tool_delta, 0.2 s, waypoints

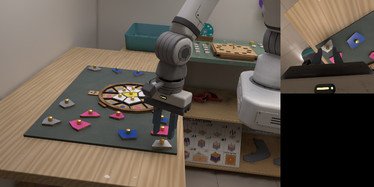R 89 392 677, -1 100 0, -84 -1 55, 32. Camera 447, 3 39 92, 100 -7 0

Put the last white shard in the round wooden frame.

R500500505500500500500
